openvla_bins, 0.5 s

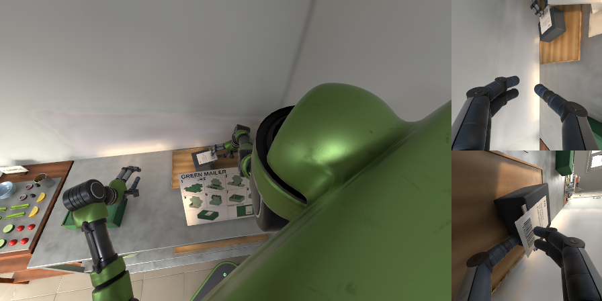R -64 24 1105, -84 39 39, -54 -48 -69, 22, tips 0 -20 146, 12 19 147, -12 19 146. L -366 101 746, 15 -40 90, -4 91 41, 24, tips 0 21 146, 12 -20 146, -12 -20 146. Base. Head -50 52. Camera 1835, 0 -61 -79

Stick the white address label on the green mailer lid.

128 128 128 128 128 128 23 128 132 128 128 123 128 128 124 128 128 128 128 128 128 128 49 128 128 128 128 128 128 128 128 128 128 128 128 128 128
